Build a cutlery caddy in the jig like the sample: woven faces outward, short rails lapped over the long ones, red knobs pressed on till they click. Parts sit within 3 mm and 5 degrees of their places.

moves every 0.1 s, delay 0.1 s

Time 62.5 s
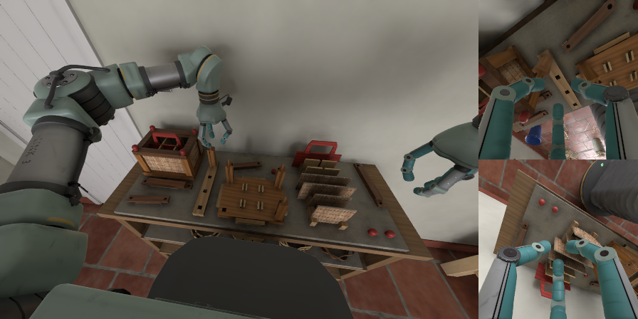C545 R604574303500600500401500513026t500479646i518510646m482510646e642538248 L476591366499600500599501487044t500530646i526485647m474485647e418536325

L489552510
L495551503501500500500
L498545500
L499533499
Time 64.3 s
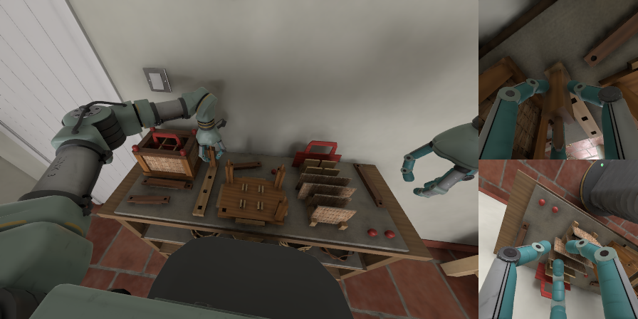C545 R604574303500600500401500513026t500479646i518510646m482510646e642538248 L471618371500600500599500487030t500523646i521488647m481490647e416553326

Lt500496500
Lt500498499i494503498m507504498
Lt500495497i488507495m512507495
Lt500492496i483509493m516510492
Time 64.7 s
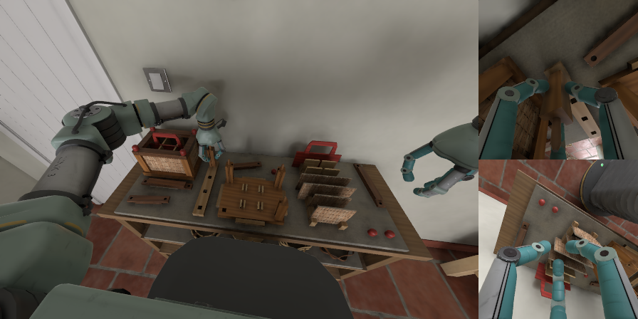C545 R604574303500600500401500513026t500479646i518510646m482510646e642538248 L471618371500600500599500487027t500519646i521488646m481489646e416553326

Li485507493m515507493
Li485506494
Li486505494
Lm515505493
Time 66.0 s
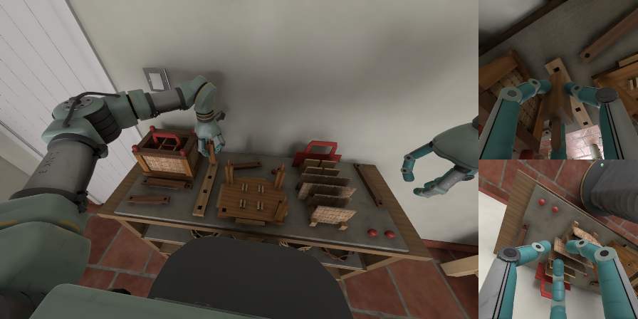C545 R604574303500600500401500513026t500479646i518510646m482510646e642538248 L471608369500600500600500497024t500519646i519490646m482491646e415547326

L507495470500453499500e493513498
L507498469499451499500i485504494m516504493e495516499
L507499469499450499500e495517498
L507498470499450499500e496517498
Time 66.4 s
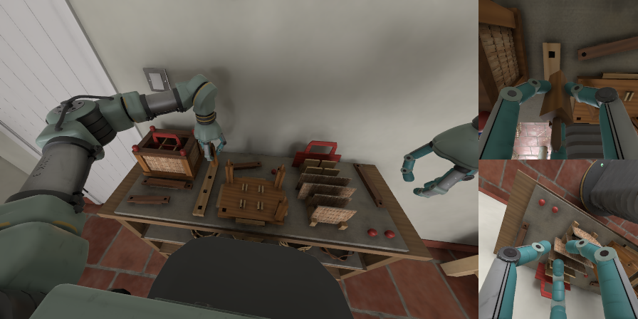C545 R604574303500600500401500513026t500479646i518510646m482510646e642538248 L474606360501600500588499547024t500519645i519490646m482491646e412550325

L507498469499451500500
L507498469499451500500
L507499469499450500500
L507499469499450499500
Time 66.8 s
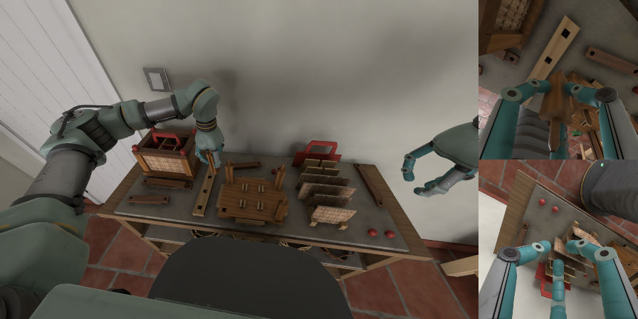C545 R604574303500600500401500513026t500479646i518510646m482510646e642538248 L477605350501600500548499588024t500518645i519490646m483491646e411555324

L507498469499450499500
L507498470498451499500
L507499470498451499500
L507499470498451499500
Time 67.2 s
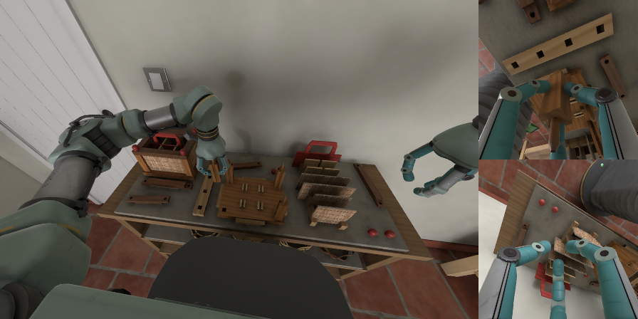C545 R604574303500600500401500513026t500479646i518510646m482510646e642538248 L479605340502600500491500600024t500518645i519490646m483491646e411561324

L507499469498450500500e506511501
L507498469498450500500e508506502
L507498469498450500500e506504502
L507499469498451499500e508502502
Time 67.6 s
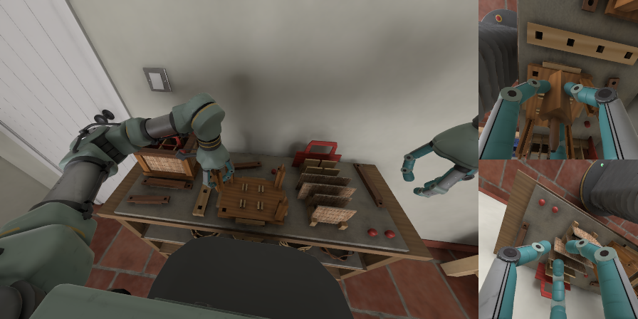C545 R604574303500600500401500513026t500479646i518510646m482510646e642538248 L482605330503600499438502578024t500518645i519490646m483491646e413566324

L507501470498452499500i484504493e508505502
L506507473498457499500e507508501
L505513478498464500500e507514500
L502517485499476500500
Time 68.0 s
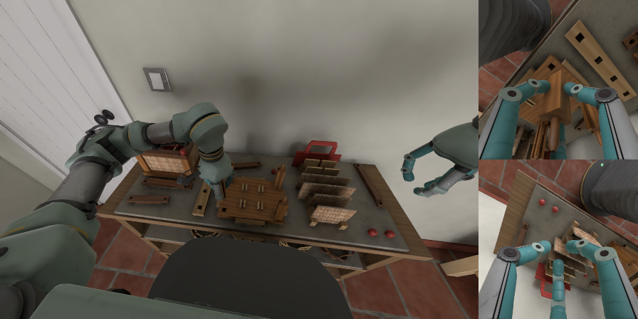C545 R604574303500600500401500513026t500479646i518510646m482510646e642538248 L485606320504600500406504534024t500518645i519489646m482491646e415567325

L500516492499488500500
L499511497
hold
hold
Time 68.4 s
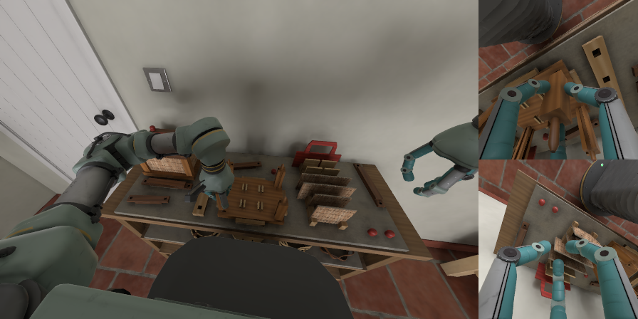C545 R604574303500600500401500513026t500479646i518510646m482510646e641538248 L486612316504600499401504513024t500518645i519489646m482491646e416572324

L499499499
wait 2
L499500499
L499501499t500495497m516504493
L499503499
L499504499
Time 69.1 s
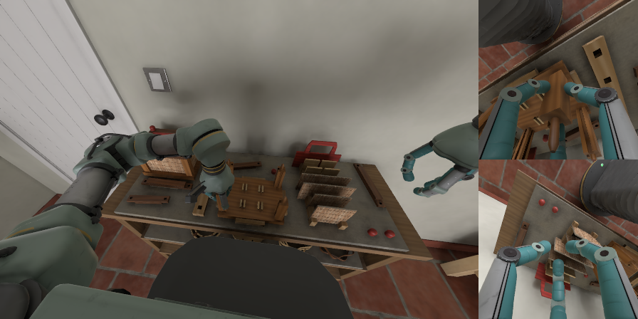C545 R604574303500600500401500513026t500479646i518510646m482510646e642538248 L486612316504600499401504513024t500518645i519489646m482491646e416573324

L499505499
L499505499
L499506499t500495498i484504493
L498507498
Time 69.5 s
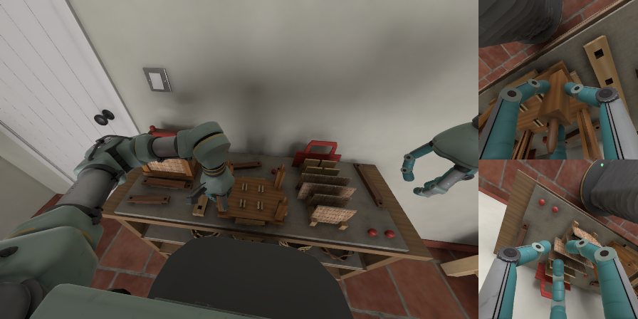C545 R604574303500600500401500513026t500479646i518510646m482510646e642538248 L486614316504600499401504513024t500518645i519489646m482490646e416574323

L498498499m516504493
L498497499
Lt500497499m517503493
hold
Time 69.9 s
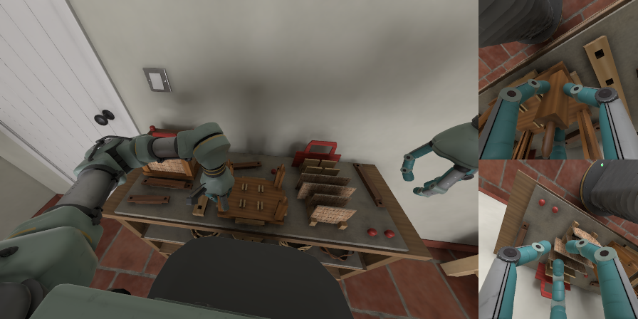C545 R604574303500600500401500513026t500479646i518510646m482510646e641538248 L486614316504600499401504513023t500517644i519489646m482490646e416574323

hold
Lt500497499
L499497498i483504493
L499495499
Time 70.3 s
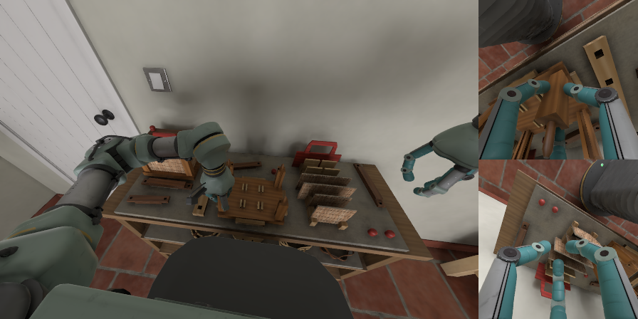C545 R604574303500600500401500513026t500479646i518510646m482510646e642538248 L486614316504600499401504513023t500517645i519489646m482490646e416574323

L499494499
L499493499
L499494498501499500500
L499495498
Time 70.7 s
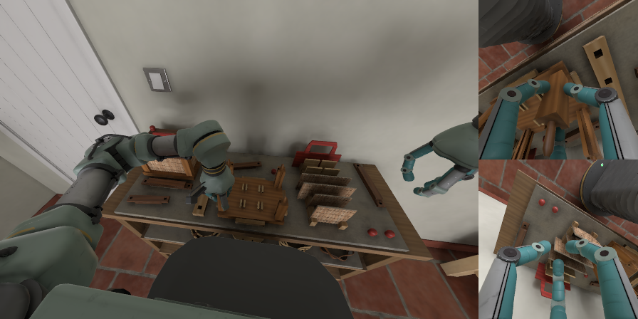C545 R604574303500600500401500513026t500479646i518510646m482510646e642538248 L486613316504600499401504513024t500517645i519489646m482490646e416573323

Lt500498499
hold
hold
L499499500500500499500m518503492
L500500500500501498500
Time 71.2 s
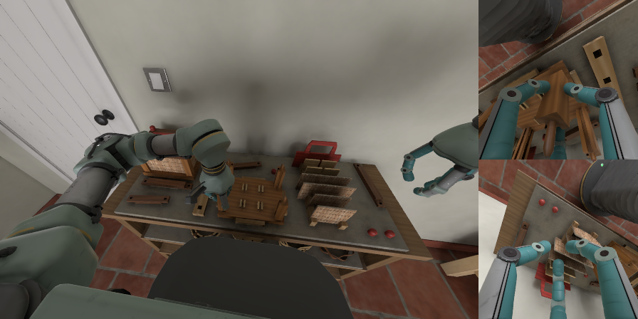C545 R604574303500600500401500513026t500479646i518510646m482510646e642538248 L486612316504600500401504512024t500517645i519489646m482490646e416572324

L500502500
L500503500500501498500i483503493
L499504499
L499505499
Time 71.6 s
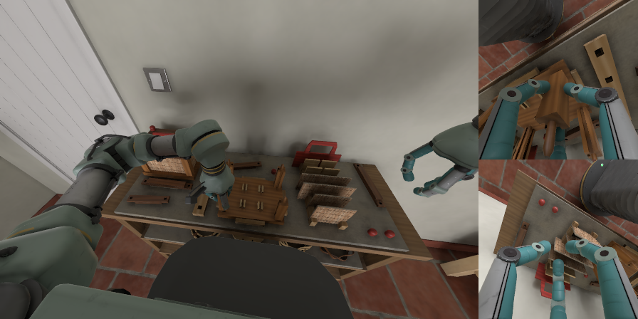C545 R604574303500600500401500513026t500479646i518510646m482510646e642538248 L486613316506600500401506513024t500517645i519489646m482490646e416573323

L499505499
L499505499
L498505499
L498505499
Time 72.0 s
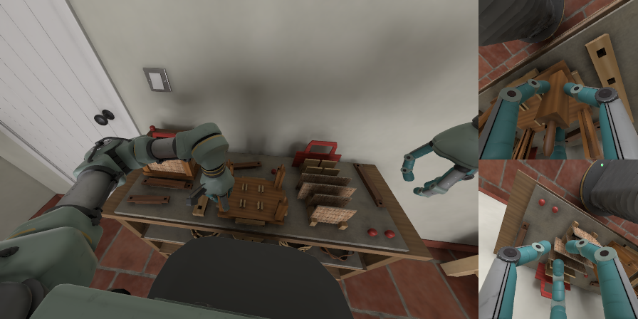C545 R604574303500600500401500513026t500479646i518510646m482510646e642538248 L486615316507600500401507514024t500517645i519489646m482490646e415575323

L498505499
L499505499t500498500
L499505499
hold
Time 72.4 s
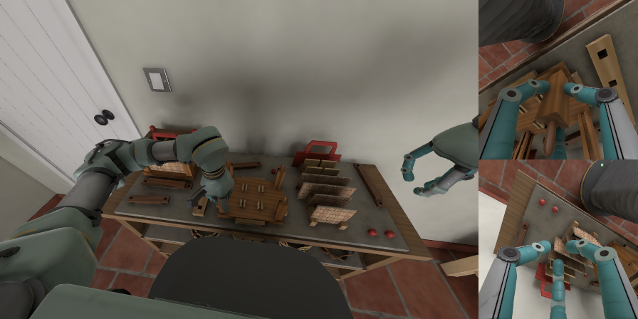C545 R604574303500600500401500513026t500479646i518510646m482510646e642538248 L486617316507600500401507514024t500518645i519489646m482490646e415576322

Lt500498499
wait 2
Lt500499500i490502496m511502496
Lt500499500i498500499m502500499
Lt500501500i501499500m499499500
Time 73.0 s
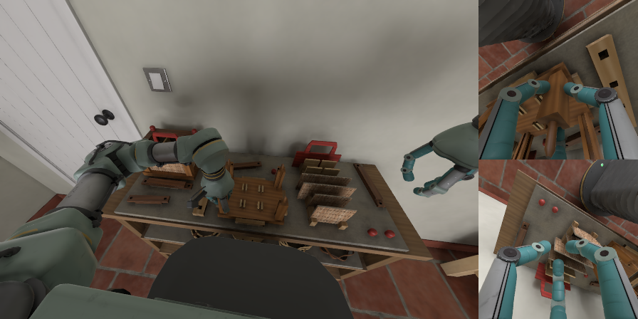C545 R604574303500600500401500513026t500479646i518510646m482510646e642538248 L486618316507600500401507514024t500518645i519489646m482490646e415577322

Lt500503500i502499500m498499500
Lt500504500i503498500m497498500
Lt500508500i505497500m495497500
Lt500508501i506496500m494496500
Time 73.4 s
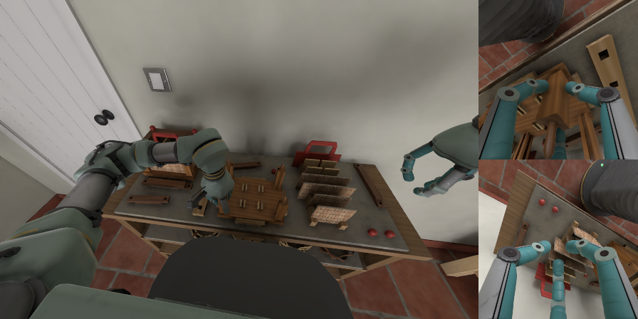C545 R604574303500600500401500513026t500479646i518510646m482510646e642538248 L486618316507600500401507514030t500521645i522488646m479489646e415577322

Lt500507501i503498500
Lt500504501
Lm499499500
hold
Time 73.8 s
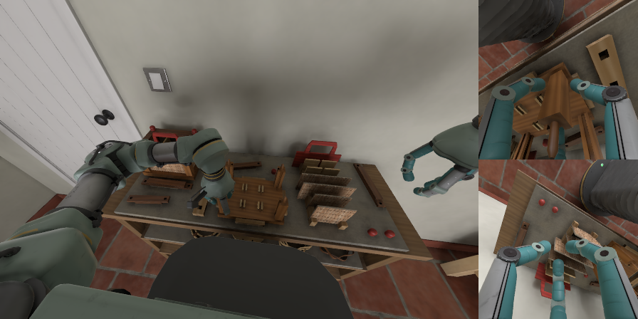C545 R604574303500600500401500513026t500479646i518510646m482510646e642538248 L486618316507600500401507514043t500529646i526485646m474485647e415577322

Lt500501500
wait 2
R496501499500496500500 L499492499
R492504499500490500500 L499483499
R485510500500480500500 L499469499
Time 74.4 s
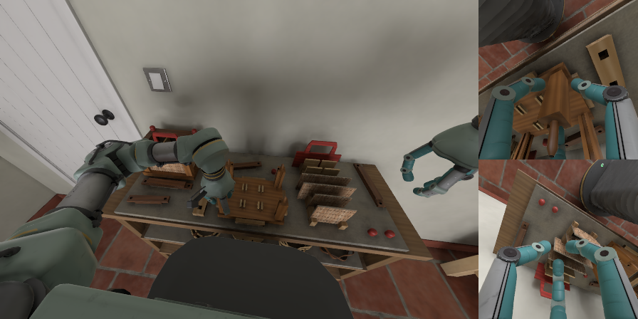C545 R604575303500600500401500511026t500479646i518510646m482510646e642538248 L486617316507600500401507514044t500530646i526485646m474485647e415577322

R479515501500470500500 L497459500
R473520502500462500500 L487454501
R470523502500457500500 L474455503499500501500
R468524501501455500500 L457462506
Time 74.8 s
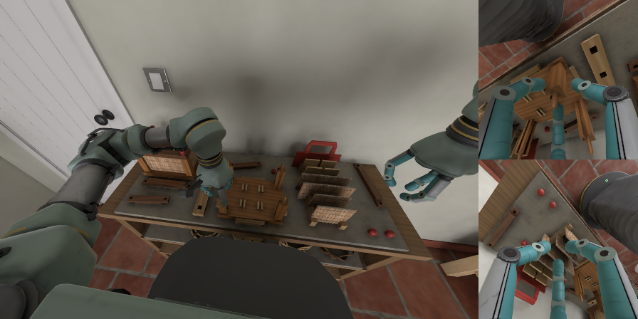C545 R597580304500600499403500476026t500479646i518510646m482511646e641539251 L484604317507600500401507514044t500530646i526485646m474485647e415569324

R468525501501454500500 L445468508500500501500
R468525501500454500500 L438473509500500501500
R468525502500454500500 L436475509500500502500
R468525502500454500500 L437475509
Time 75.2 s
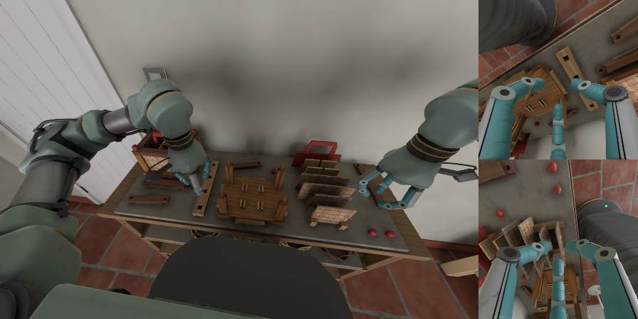C545 R587589305500600500429500429026t500479646i518510646m482511646e639541258 L466593319505600500401505514044t500530646i526485646m474485647e400559318

R469527502500455501500 L437475509500500502500
R473530501500460501500 L437475509501500502500
R479534501500467501500 L437476509501500502500
R486537500501479500500e493514514 L437476509501500502500
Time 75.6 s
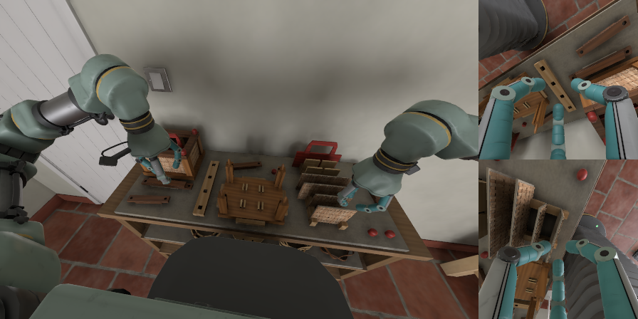C545 R577599306500600499473499404026t500479646i518510646m482511646e636544266 L445585323504600500401504514044t500530646i526485646m474485647e382551304

R493538499501489500500 L438476509500500502500
R498531498 L444478508500500502500
R500522498 L452481507500500502500
R501511499 L465486504
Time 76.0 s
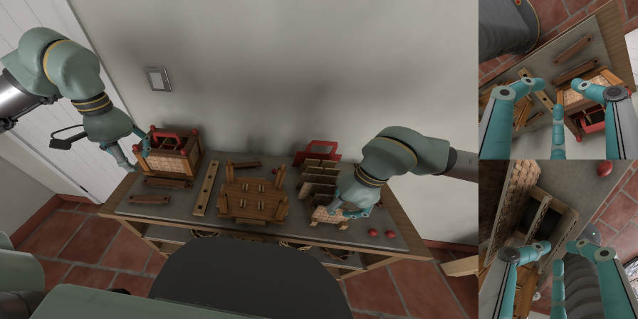C545 R575611306500600500487500401026t500479646i518511646m482511646e635549270 L425577326502600500401502513044t500530646i526485646m474485647e371544290

L476490503
L488494501
hold
hold
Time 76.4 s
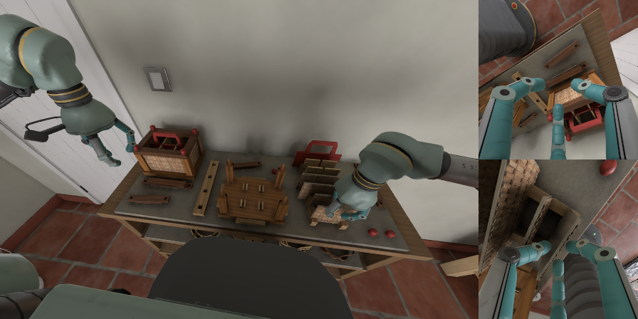C545 R575613306500600500487500401026t500479646i518511646m482511646e635550270 L416574328501600500401501514044t500530646i526485646m474485647e368542284

hold
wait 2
R501499499
L502499499
hold
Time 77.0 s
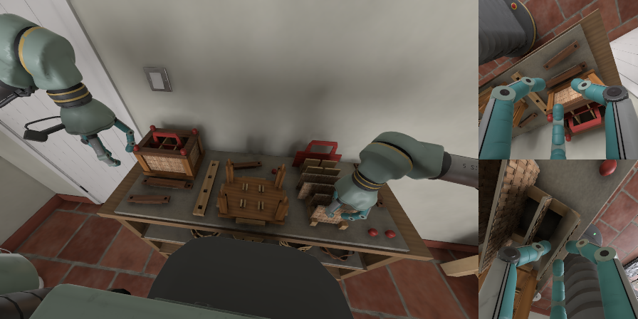C545 R575613306500600500487500401026t500479646i518511646m482511646e635550269 L416574328501600500401501514044t500530646i526485646m474485647e368542284

hold
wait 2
Rt500504500i497498500m503498500
hold
Rt500504500i497498500m503498500
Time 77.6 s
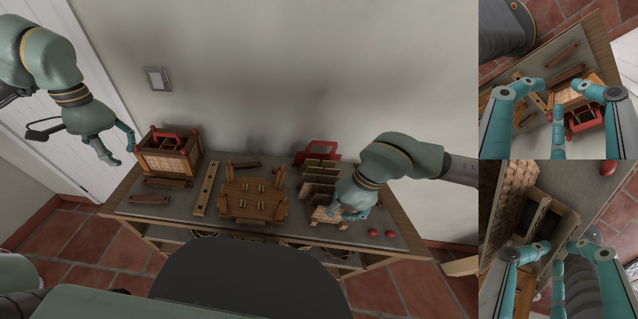C545 R575613306500600500487500401025t500480646i518510646m482510646e635550269 L417574328501600500401501514044t500530646i526485646m474485647e368542285

Rt500504500i496498500m504498500
Rt500504500
Rt500504500i496498500m504498500
Rt500504500i496498500m504498500
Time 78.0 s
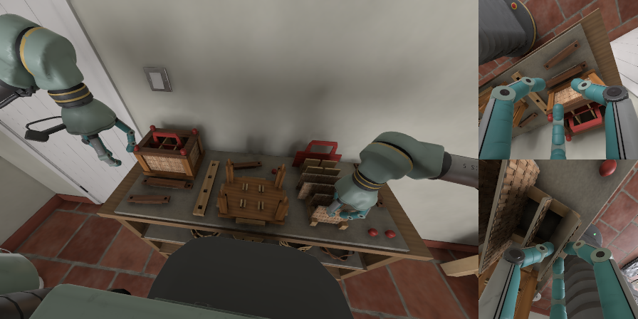C545 R575613306500600500487500401015t500485646i514508646m486508646e635550269 L417574328501600500401501514044t500530646i526485646m474485647e368542285

Rt500499500
Ri501500500m504497500
Rm504497500
Rm504497500
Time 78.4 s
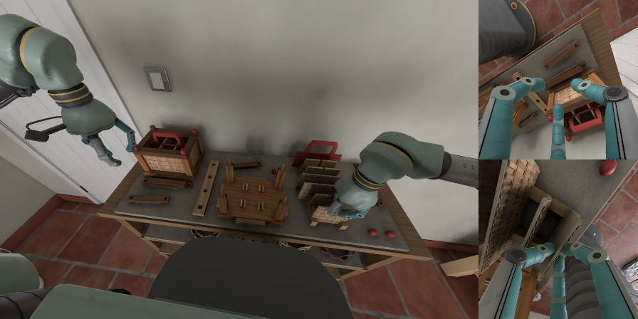C545 R575613306500600500487500401012t500485647i511507647m489507647e635550269 L417574328501600500401501514044t500530646i526485646m474485647e368542285

Rm505496500
Rm503497499
Rt500513494i485491492m515491490
Rt500524486i472484479m527484476
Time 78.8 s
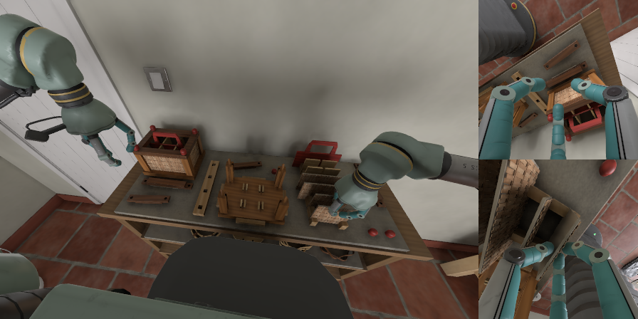C545 R575613306500600500487500401011t500484647i513508647m493505648e635550269 L417574328501600500401501514044t500530646i526485646m474485647e368542285

Rt500532478i465480468m533479465
Rt500530479i469482470m531479467
R501499498i470482471
Rt500529480m532479466
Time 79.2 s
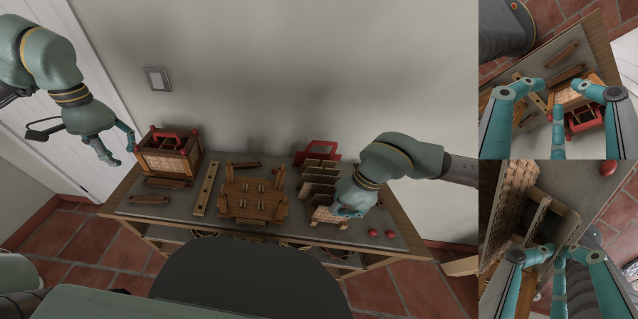C545 R575613306500600500487500401002t500487645i506505643m497504645e635550269 L417574328501600500401501514044t500530646i526485646m474485647e368542285

hold
R500499499
hold
R500495499
R500489499
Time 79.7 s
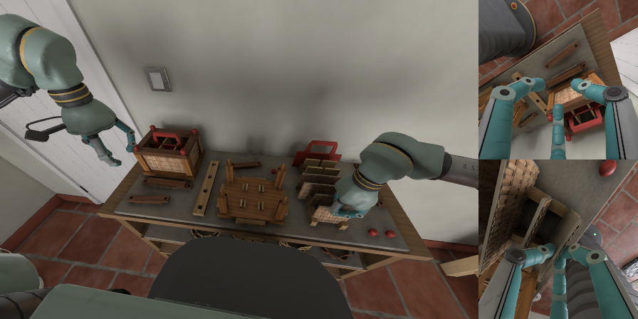C545 R575613306500600500487500401001t500487645i506505643m497504645e635550269 L417574328501600500401501514044t500530646i526485646m474485647e368542285

R500476499
R500462499 L500498498
R496449501500496500500
R490441504499489499500
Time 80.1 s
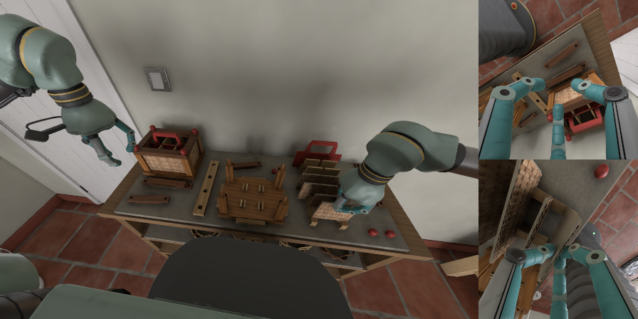C545 R575605306500600500487500401002t500487645i507505643m497505645e635547269 L417574328501600500401501514044t500530646i526485646m474485647e368542285

R480441508499478498500
R470445514498468496500
R463455517498460495500
R459464519497456495500
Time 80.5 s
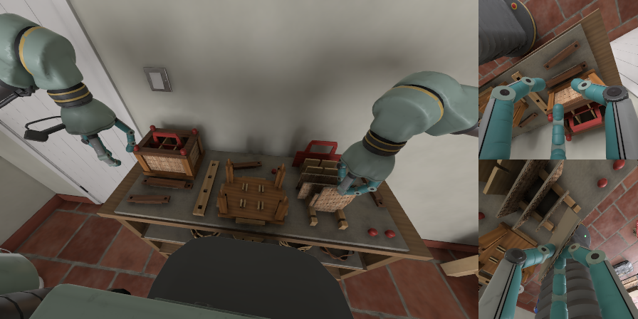C545 R568586310503600499513499401002t500488645i507505643m497505645e630535275 L417574328501600500401501514044t500530646i526485646m474485647e368542285

R458473519497455496500
R459477519496454496500
R459480519496454496500
R459481519495454496500
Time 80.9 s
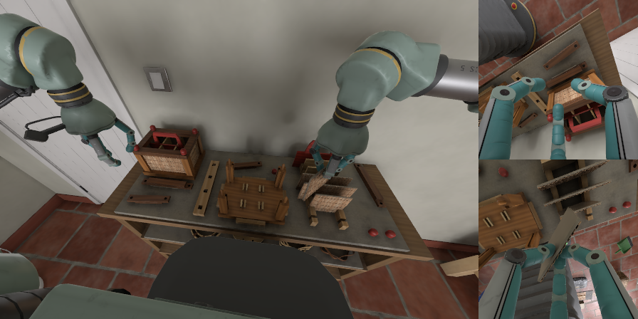C545 R554577316509600498562493421001t500488645i507505643m497505645e615523288 L417574328501600500401501514044t500530646i526485646m474485647e368542284

R460483518495456496500
R462484518494457497500
R466491515494462497500
R473500513495469498500
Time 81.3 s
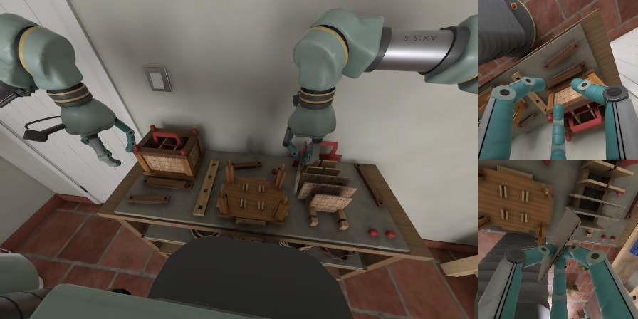C545 R541571323515599498592485463001t500488645i507505643m497505645e599514296 L417574328501600500401501514044t500530646i526485646m474485647e368542284

R482508508497479499500
R492512504499488500500
R498511500500495500500
hold
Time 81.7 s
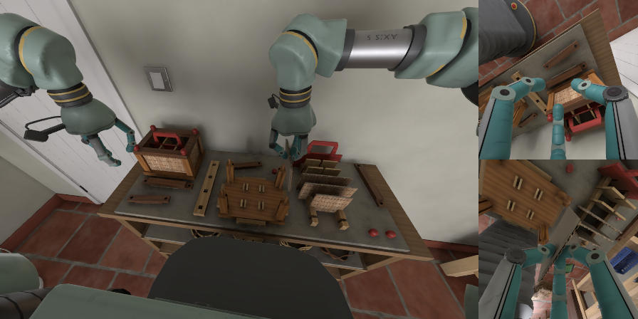C545 R535574326517598498598483487001t500487645i507505643m497505645e590512300 L417574328501600500401501514044t500530646i526485646m474485647e368542284

hold
R500499499
hold
hold
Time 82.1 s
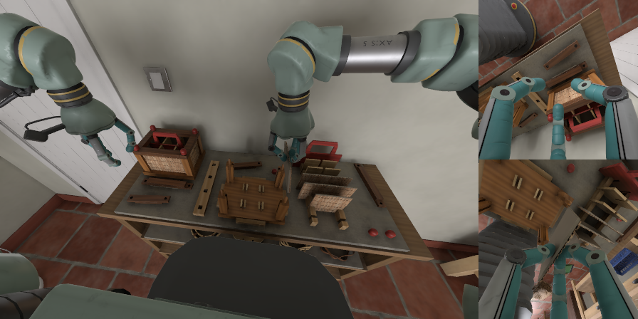C545 R534575326517598498598482488001t500487645i507505643m497505645e589513301 L417574327501600500401501514044t500530646i526485646m474485647e368542284

R501500498500502500500
R502502498500503500500
R502507498498503500500
R502512500497501500500
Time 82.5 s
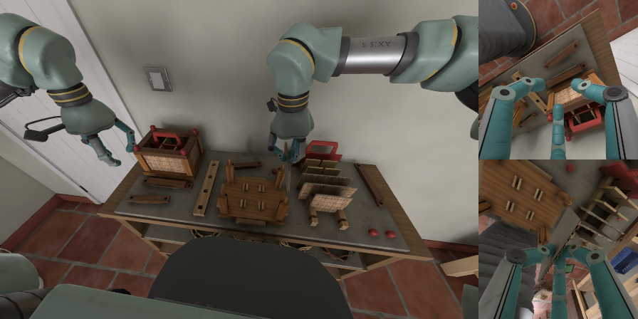C545 R534576326517598497597482485001t500487645i507505643m497505645e589514301 L417574328501600500401501514044t500530646i526485646m474485647e368542284

R501514501496500500500
R501514500
R501510499498500500500
R501508499
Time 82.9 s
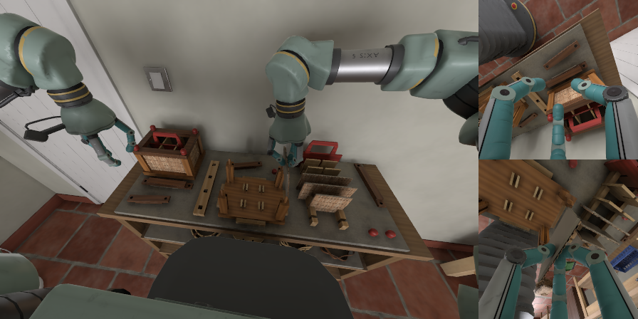C545 R534581326518598493597482486001t500487645i507505643m497505645e589517303 L417574328501600500401501514044t500530646i526485646m474485647e368542284

R501505499499500501500
R501504500499499501500
R500503500499498500500
R498502499499496500500
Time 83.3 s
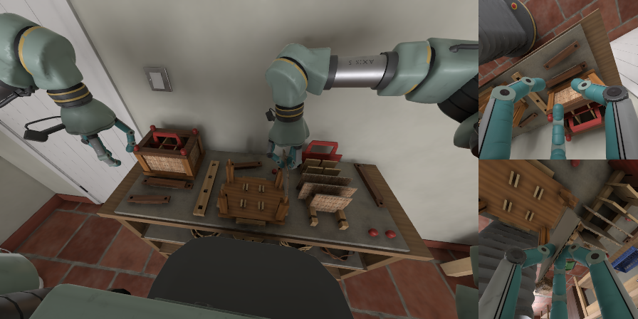C545 R534583327517598492597482486001t500487645i507505643m497505645e589519304 L417574327501600500401501514044t500530646i526485646m474485647e368542284

R497501499500495500500
R497501499500495500500
R500500500501498501500
R502500500501501501500
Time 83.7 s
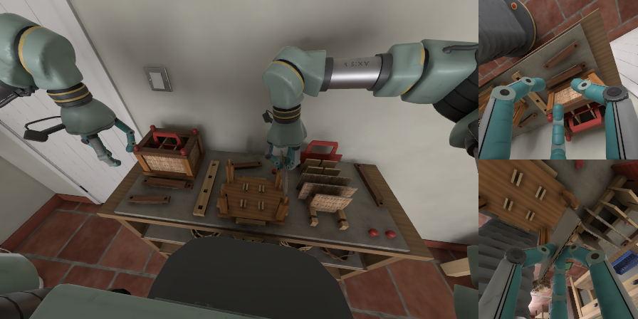C545 R533584327518598492598482492001t500488645i506505643m497505645e588519304 L417574328501600500401501514044t500530646i526485646m474485647e368542284

R504500499503503502500
R504500497504503501500
R502500497504504501500
R500500497502505500500
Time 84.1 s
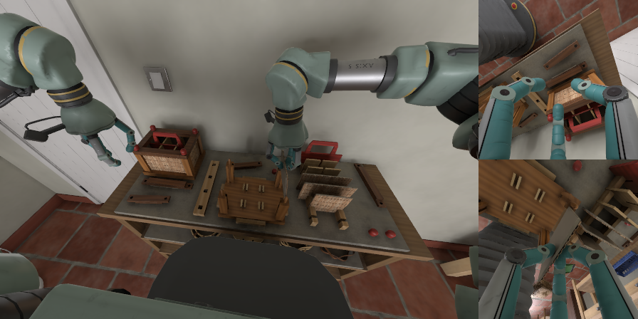C545 R534584327516599495598483489001t500488645i506505643m497505645e590520304 L417574327501600500401501514044t500530646i526485646m474485647e368542284

R499500497501506501500
R501500497501506503500
R505501496502503507500
R510502496503500509500
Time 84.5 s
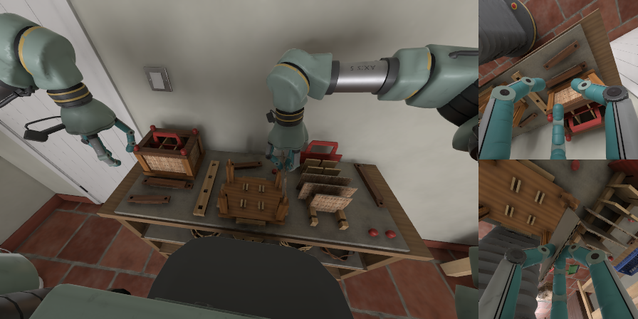C545 R534585327514599496597485482001t500488645i507505643m497505645e591521304 L417574328501600500401501514044t500530646i526485646m474485647e368542284

R512503495503498511500
R512505495503497510500
R508503496502498507500
hold
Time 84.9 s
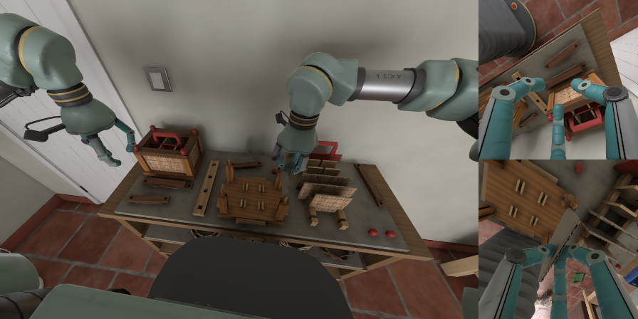C545 R537586326502600499599498483001t500488645i507505643m497505645e600525300 L417574327501600500401501514044t500530646i526485646m474485647e368542284

hold
R500499499
hold
hold
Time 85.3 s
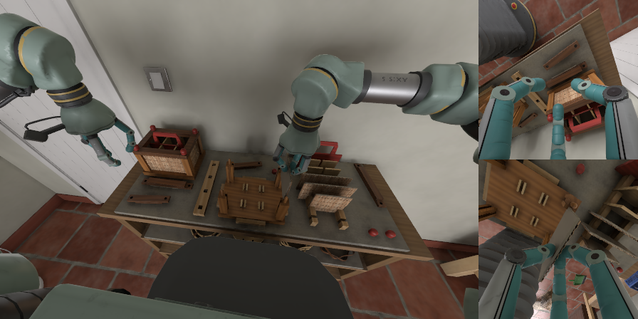C545 R537587325501600500599499484001t500488645i507505643m497505645e602526299 L417574328501600500401501514044t500530646i526485646m474485647e368542284

hold
R502499499
hold
hold
hold
